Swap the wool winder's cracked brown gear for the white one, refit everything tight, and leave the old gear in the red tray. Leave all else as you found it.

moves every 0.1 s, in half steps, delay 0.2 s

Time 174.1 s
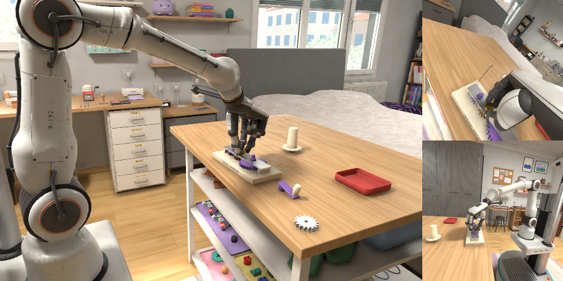C519 R524582475502600503565496576016t521547676i534585678m508583677r485561579l469560573e425492386

Rt500499500i500501500m500501500
Rt500499500i500501500m500501500
Rt500499500i500501500m500502500
R499500497500502500500t500498500i500502500m500502500
R499500497499514502500t500495500i500506500m500507500r500499502l500499502
R498502499497528501500t500494501i499507500m501507501r501496504l500500504
R500502500497534501500t500497501r500498509l500498505
R500500500496534502500i499502500r500499506l502497508
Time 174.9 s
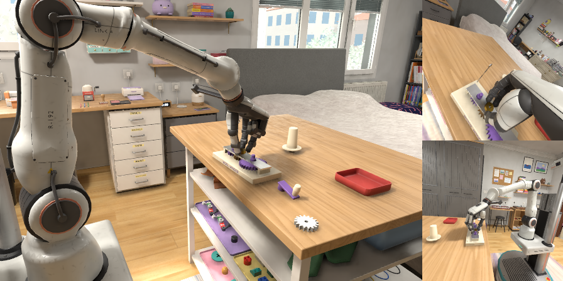C519 R524582475502600502573497569030t521540676i535592678m508590677r486559582l468559574e425492386

R498500499496534502500t500501500m500501500r500500504l502496505
R500500504497532501500i500499500m500501500r500500503l501499503
R509500527497520501500r500500503l500500503
R516502546r500500503
R510504525r500500503
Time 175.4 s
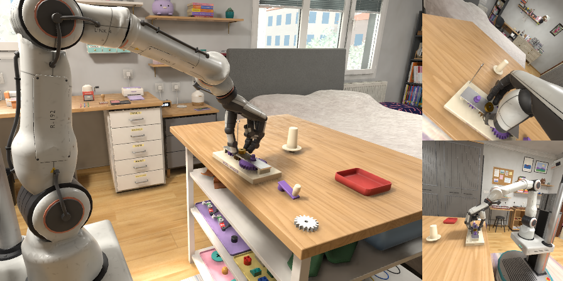C519 R525582477500600500589500546033t521539677i534593678m509593678r486557590l470556582e426492389

R500500493t501506499r500500503l501499501
R500500474t500507499
R505500470t498506499
R512500470t496506499
R520500472t495507498
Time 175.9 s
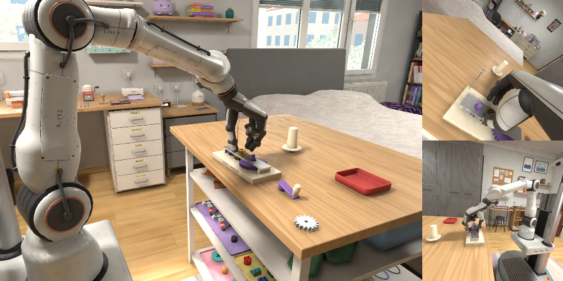C519 R526582478499600500589501545035t525537677i534593678m509593678r486557594l470555584e427492390

R525502480t494509498
R519502486t496510498
R486502474t499509498
R453500463t501505499
R455500481t502497500
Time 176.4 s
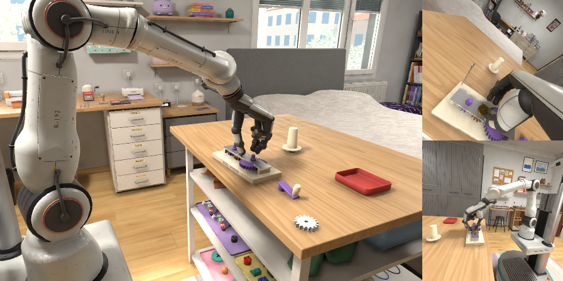C519 R530582473499600499589501546029t518543676i534593678m509593678r486557594l470555584e426492388

R476500511t502495501
R484504525t502495501
R484504525i499492498
R482502524i499490498
R483502523i499490498
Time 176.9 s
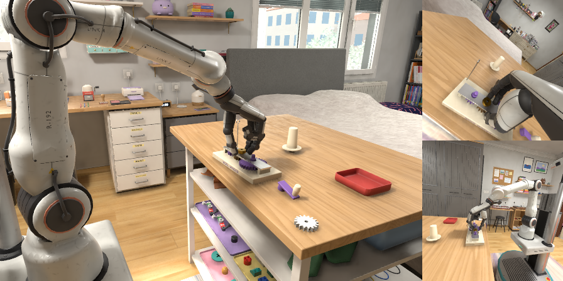C519 R522582473500600500589500545034t521541676i534599679m509593678r486557594l470555584e423491386

R480504523i499492498
R486504522i500497499m501494498
R517504525i500503501m501491498
R549504524m500490497
R541504507i500504501m500497499
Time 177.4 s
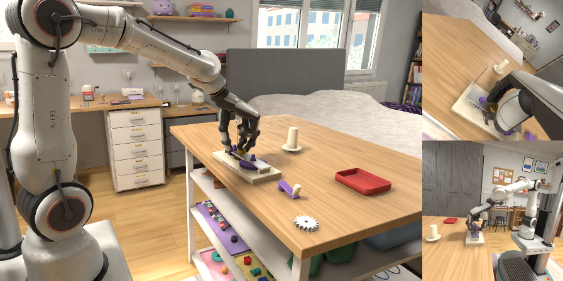C519 R520582479500600499589500546031t521540676i533588677m509597679r486557594l470555584e425492389

R511502486m500501500
R501500472m500503501
R506500468t497503500
R512500470t495504500
R519500474
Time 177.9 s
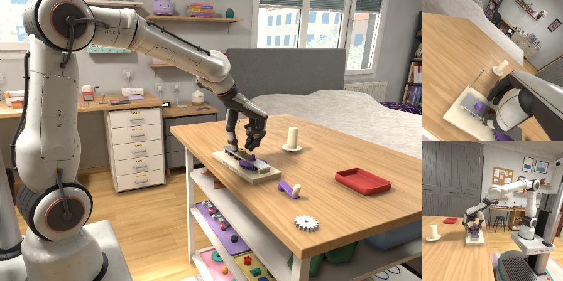C519 R526582478499600499589501546036t525536677i533593678m509593677r486557594l470555584e427492390

R524502482t495508498
R520502484t498508498
R484500473t500508498
R450500463t501503499
R453500481t502498500
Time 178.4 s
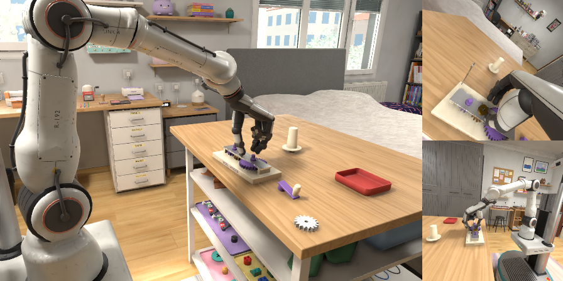C519 R530582473499600499589501546030t519542676i533593678m509593678r486557594l470555584e426492388

R479500510t502497501
R487504525t502497501i500493499
R484504525i500491499
R481502526i500490498
R482502524i500490498
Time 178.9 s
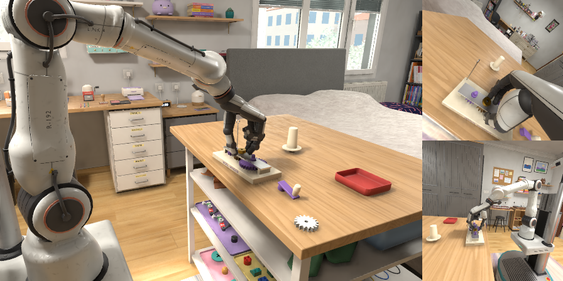C519 R522582472500600500589500545035t521540676i534599679m509593678r486557594l470555584e423491386

R480504523i499492498
R487504520i500498500m500493499
R518504524i500503500m500491498
R549504527i500505501m500490498
R540504509m500497499
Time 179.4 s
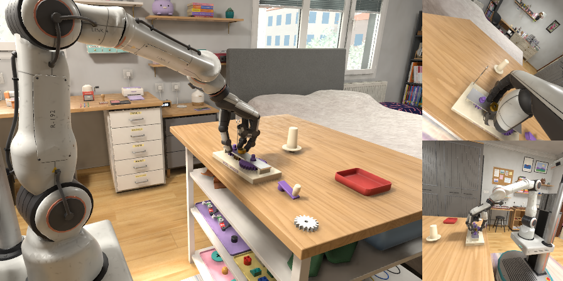C519 R521582480500600499589500546030t521540677i534589677m509594678r486557594l470555584e425492389

R510502485m500501500
R499498471m500503500
R506500468t495502500
R514500471t495503499
R520500472t494505499
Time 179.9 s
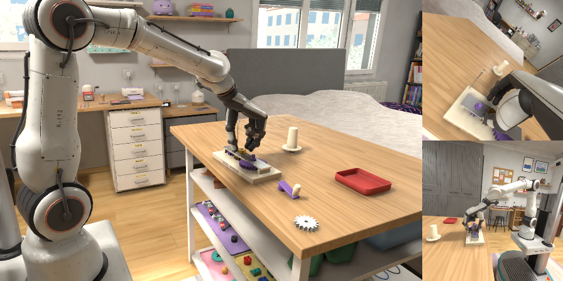C519 R526582478499600499589501546035t525536677i534593678m509593677r486557594l470555584e427492390

R525502480t495507498
R519502486t497508498
R483500475t500506499
R450498463t502501500
R455498481501500498500t503498501
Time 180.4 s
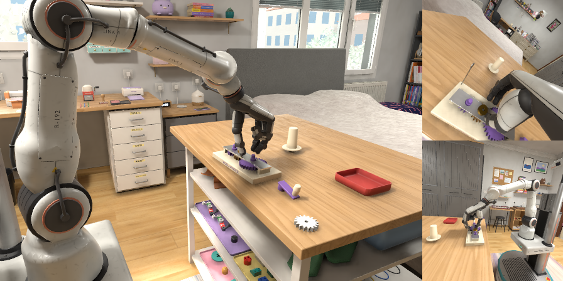C519 R528582472499600499589501546030t518542676i534593678m509593677r486557594l470555584e426492388

R479502510
R487504525i500494499
R483504527t501499500i500492498
R481502526t500499500i500491498
R483502523i499491498
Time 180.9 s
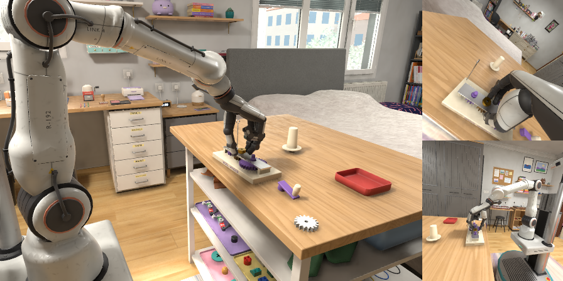C519 R522582473500600500589500545034t521541677i534598679m509593677r486557594l470555584e422491386

R480504523i499493499
R484504518i500498500m500494499
R508504498i500502501m500491499
R533504478i500504501m500490498
R528504478m500491498
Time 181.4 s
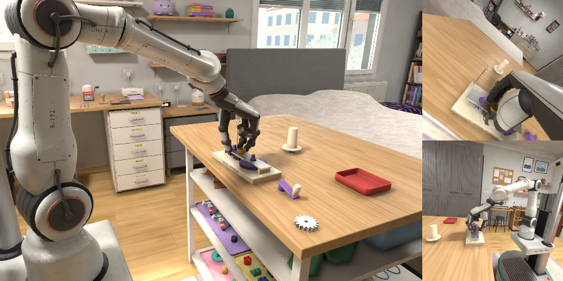C519 R520582478500600500589500546032t521540677i534590678m509597679r486557594l470555584e424492387

R511502490
Rm500502500
Rm500504501
R502502501
R510502525
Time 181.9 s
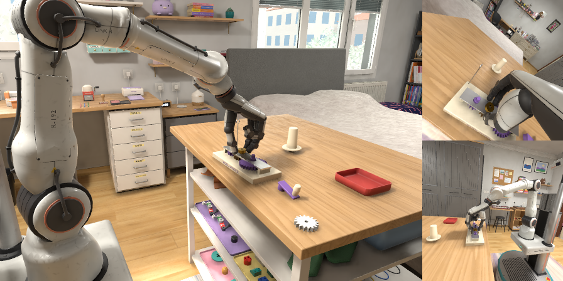C519 R524582475500600500589500546031t521540677i533593678m509590677r486557594l470555584e425492388

R517502544
R510502525
R500500493t500506499
R500500474t500507499
R506500468t498506499
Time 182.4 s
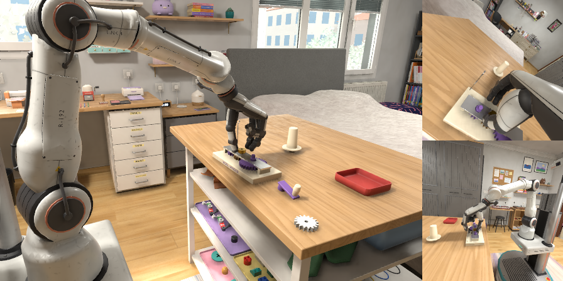C519 R526582480499600499589501546035t523536677i533593678m509593678r486557594l470555584e428492391

R514500471t496506499
R520500472t495507498
R525500480t495509498
R520500484t497510498
R486500474
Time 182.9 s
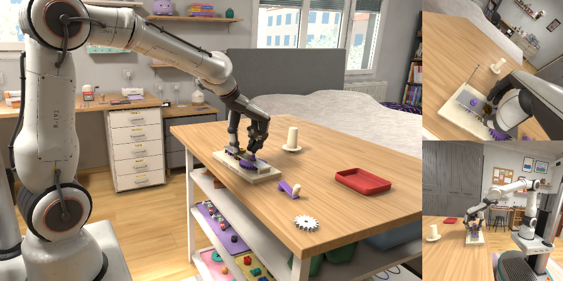C519 R528582474500600500589501546035t521537677i533593678m509593678r486557594l470555584e427492389

R452500464t501505499
R455498481t501498501
R479500510t502495501
R486504526
R483502527i500492498
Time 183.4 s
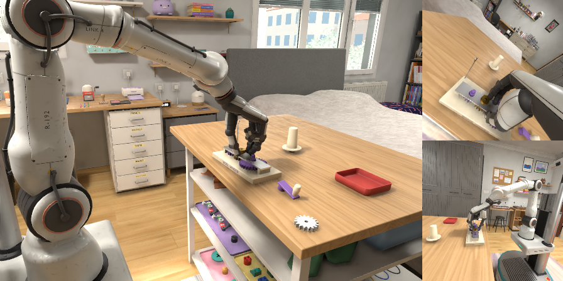C519 R523582470501600500589499545032t520543676i533599679m509593678r486557594l470555584e422491385

R482502524i500491498
R483502523i500491498
R480504523i500493498
R486504522i500498499m500494498
R518504524i500502500m500492497
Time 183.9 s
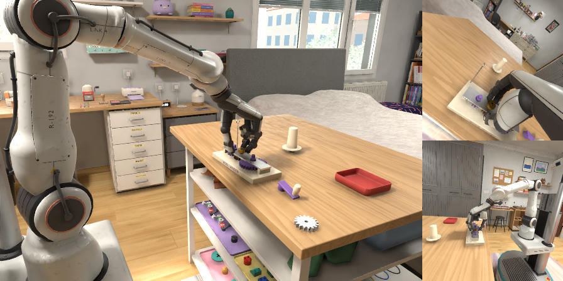C519 R520582476500600500589500546033t521540677i534590677m509599680r486557594l470555584e423491387

R550504525i500504501m500491497
R541504507m500497499
R510502485m500501501
R501500472
R506500468t496503500m500502501
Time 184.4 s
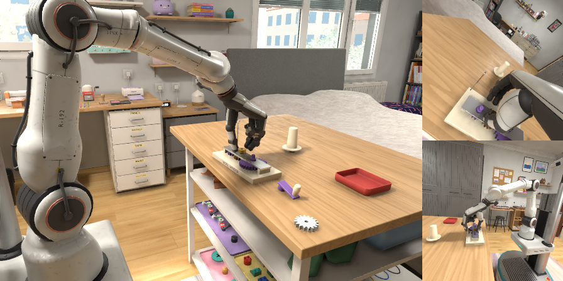C519 R526582481499600499589501546033t524538677i534593678m509591677r486557594l470555584e428492391

R512500470t495504499
R519500474t494506498
R524500482t494508498
R520500484t497508498
R484500473t500508499
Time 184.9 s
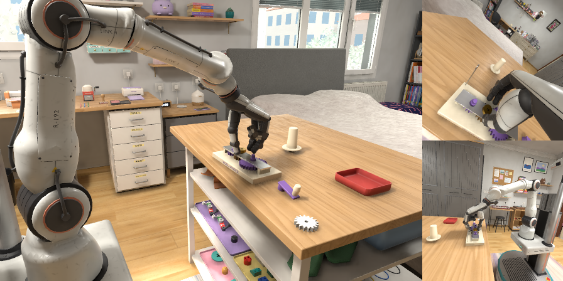C519 R529582474500600500589500546035t519537677i534593678m509593678r486557594l470555584e427492389

R450500463t502502500
R454500483t502498501
R477502509t502496501
R487504525i499493499
R484502525i499491499
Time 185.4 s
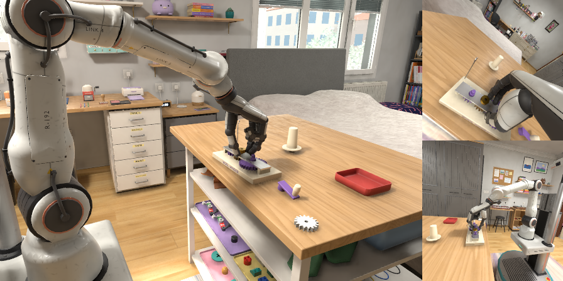C519 R523582470501600500589499545034t520541677i534600679m509593678r486557594l470555584e422491385

R482502524i499490499
R482502524t501500500i499490498
R480504523i499492498
R486504522i500497499m500494498
R518506524i501503501m500491498
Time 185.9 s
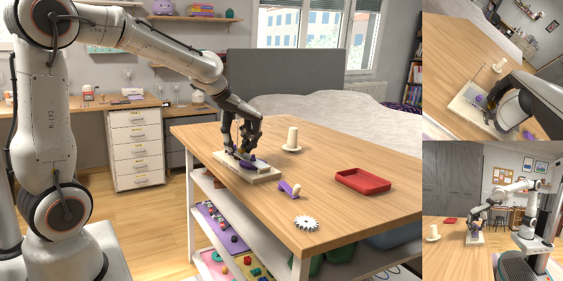C519 R520582477500600500589500546033t521540677i533590678m509599679r486557594l470555584e423491387

R550504525i501504501m500491497
R541502507i500504501m500497499
R511500486i500502500m500501500
R501500472t497503499m500502501
R505500470m500502501
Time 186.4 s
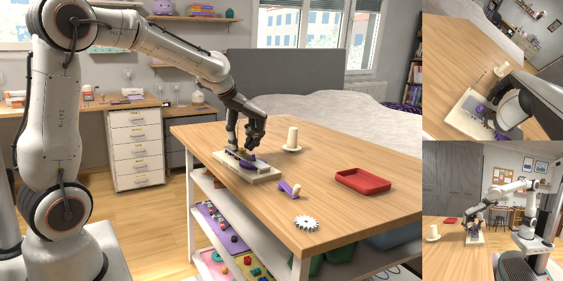C519 R526582481499600499589501546033t525538677i534593678m509591677r486557594l470555584e428492391

R512500470t495504499
R519500474t494506499
R525502480t494508498
R519502486t497509498
R484500473
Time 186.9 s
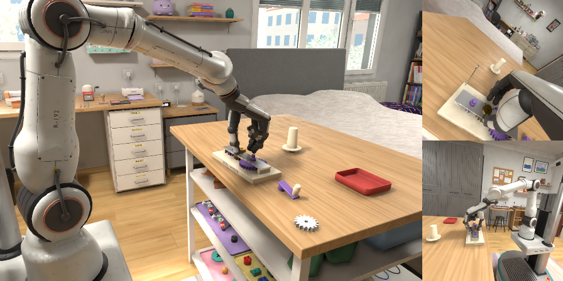C519 R528582474500600500589500546036t520536677i534593678m509593678r486557594l470555584e427492389

R450500463t502501500
R455498481t503497501
R478500512
R486504526i499494499
R484504525i499492498
